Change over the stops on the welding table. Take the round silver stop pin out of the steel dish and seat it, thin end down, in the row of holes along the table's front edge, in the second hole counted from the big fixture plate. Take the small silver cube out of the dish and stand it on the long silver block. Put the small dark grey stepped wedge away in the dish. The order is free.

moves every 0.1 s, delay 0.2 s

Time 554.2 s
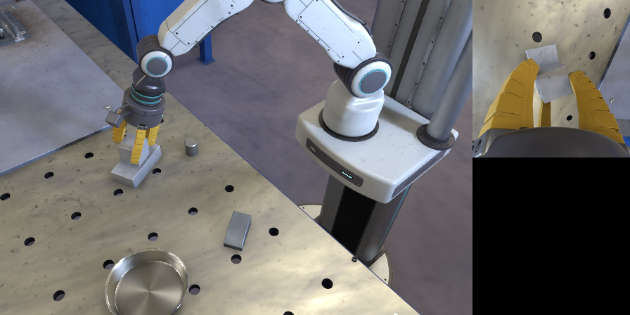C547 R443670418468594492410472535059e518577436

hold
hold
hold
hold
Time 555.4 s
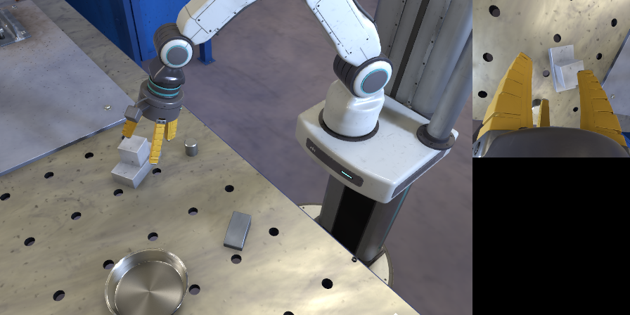C547 R457661410470595490408473527079e528569435

R543504467501489497495
R544504467501489498500
R544504466501488498497
R544504466501488498500
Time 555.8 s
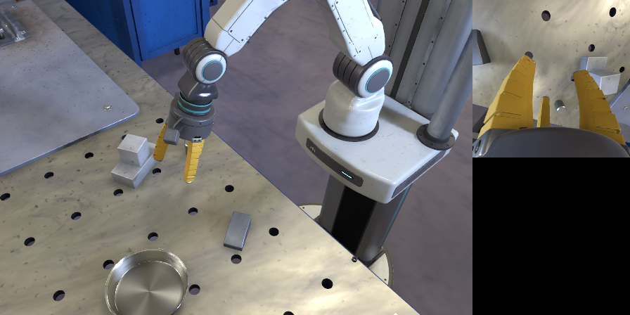C547 R475662397475596487404477512072e536565430

R544504466501487497496
R544504466502487497500
R542505467501487498500
R531512474501490499500
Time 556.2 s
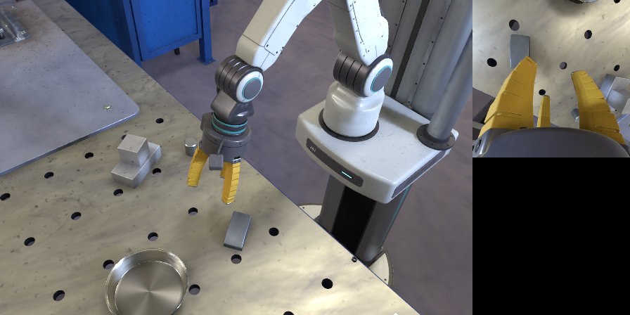C547 R493664383481597484402480494067e544563426

R519518482501494499500
R509514490
hold
hold
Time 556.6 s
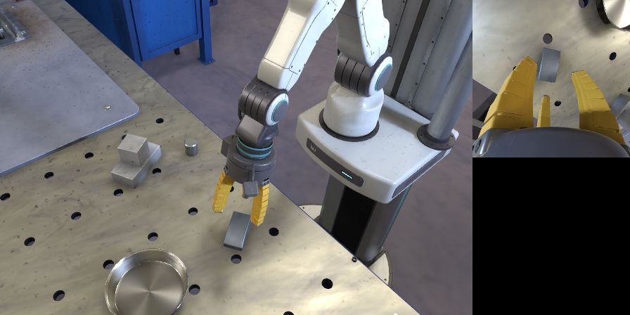C547 R504670373485598484404482481067e546564419

R500500500
R499501500
R499508499
R498515498
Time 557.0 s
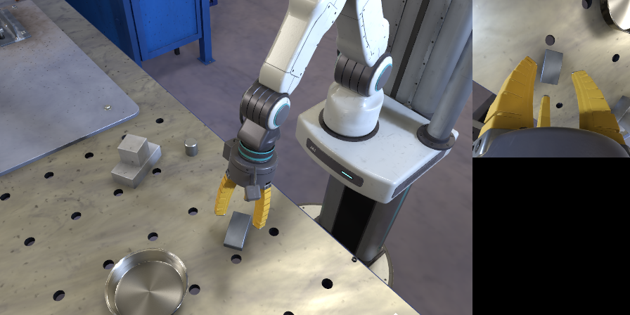C547 R505670373485597484403482481067e546565418

R497521498
R496523497
R497520498
R498515499
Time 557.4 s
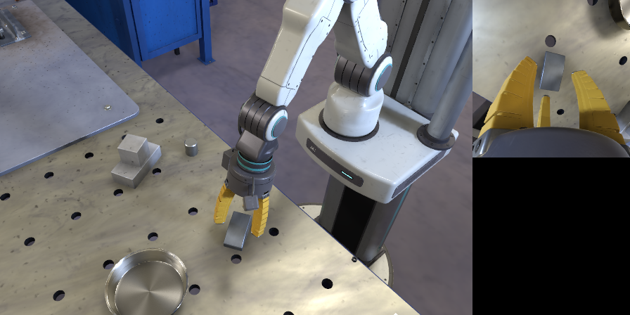C547 R504677372485598484403482481067e543567415

R499508500
hold
hold
R500500501500499500460
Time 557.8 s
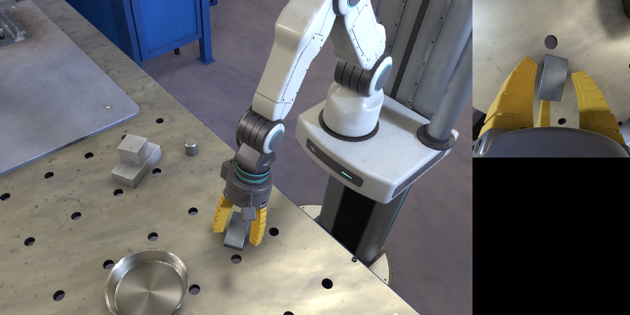C547 R503683371485597484403482481067e540571412

hold
R499500501500500500500
hold
hold
